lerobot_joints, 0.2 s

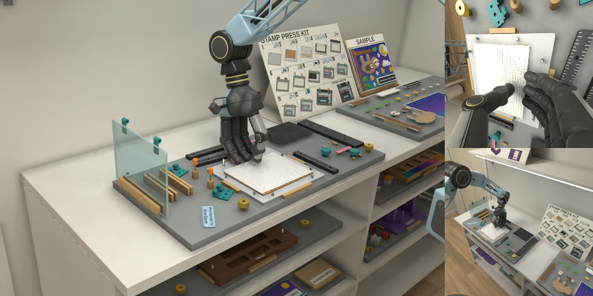R joints -21 52 4 82 -1 66 8, 686 291 907, -33 -9 -94, 90 27 -34, 16, tips 0 -21 176, 30 19 178, 0 19 178, -30 19 178. Torso joints 539. Base. Camera -283 802 1439, 83 -37 -43, -39 -92 3
{"j1.pos": -21.0, "j2.pos": 51.9, "j3.pos": 4.4, "j4.pos": 81.6, "j5.pos": -0.6, "j6.pos": 66.2, "j7.pos": 7.8, "grip.pos": 11, "thumb_x.pos": 0.0, "thumb_y.pos": -20.7, "thumb_z.pos": 175.8, "index_x.pos": 30.3, "index_y.pos": 18.8, "index_z.pos": 178.1, "middle_x.pos": 0.0, "middle_y.pos": 18.8, "middle_z.pos": 178.3, "ring_x.pos": -30.3, "ring_y.pos": 18.7, "ring_z.pos": 178.3, "t1.pos": 538.6, "forward.pos": 0.0, "left.pos": 0.0, "turn_left.pos": 0.0}

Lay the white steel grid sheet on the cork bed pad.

{"j1.pos": -21.0, "j2.pos": 51.8, "j3.pos": 4.5, "j4.pos": 81.9, "j5.pos": -0.6, "j6.pos": 66.1, "j7.pos": 7.8, "grip.pos": 11, "thumb_x.pos": 0.0, "thumb_y.pos": -20.6, "thumb_z.pos": 176.3, "index_x.pos": 30.3, "index_y.pos": 19.5, "index_z.pos": 177.8, "middle_x.pos": 0.0, "middle_y.pos": 19.1, "middle_z.pos": 178.0, "ring_x.pos": -30.3, "ring_y.pos": 18.5, "ring_z.pos": 178.3, "t1.pos": 538.5, "forward.pos": -0.2, "left.pos": 0.0, "turn_left.pos": 0.0}
